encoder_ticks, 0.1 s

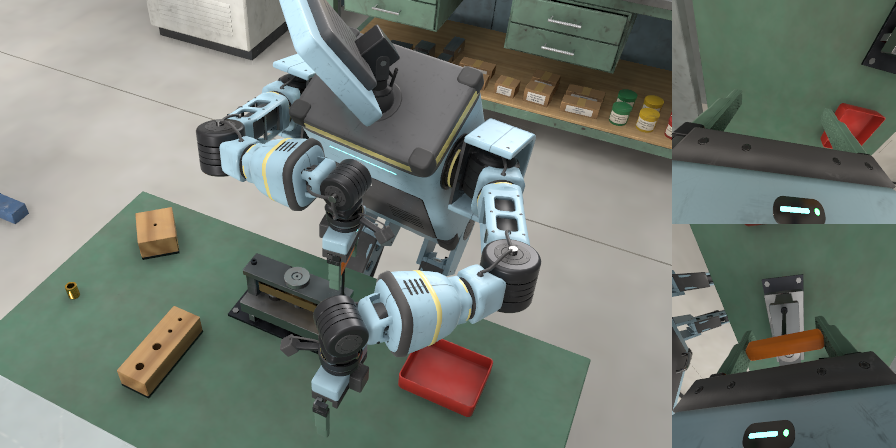R joints 130 -5 -80 86 102 -100 -11, 395 109 233, 0 -1 -100, 97 26 0, 83. L joints 129 34 -95 70 -82 94 -46, 619 257 181, 0 0 -100, -99 -14 0, 110. Torso joints 396. Base. Camera 1154 623 1212, -60 -42 -69, -57 82 0
3530,1986,1138,3029,3209,909,1921,83,3512,2434,970,2842,1120,3122,1524,110,396,0,0,2048

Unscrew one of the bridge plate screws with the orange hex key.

3521,1984,1145,3026,3200,900,1619,73,3510,2433,969,2841,1119,3121,1524,110,397,0,0,2048
